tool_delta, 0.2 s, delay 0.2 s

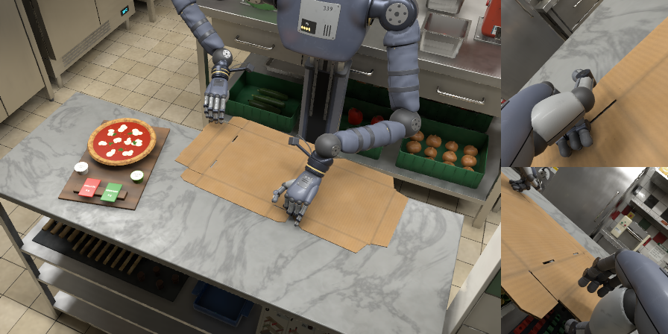R -92 1126 1304, -5 86 -50, -8 -51 -86, 44, tips 15 17 125, 21 76 126, 4 76 126, -12 77 122, -27 79 110. L 133 1149 913, -8 99 -12, 63 14 77, 0, tips 55 -91 69, 19 -35 106, 5 -38 105, -10 -36 101, -28 -90 109. Base. Camera 1149, 1 72 69, 100 -1 0

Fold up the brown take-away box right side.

R477519513501500500499t500500500i500500500r500500500l500500500 L500501503499501500500t500500500i501497503m500500500r500500500l500500500
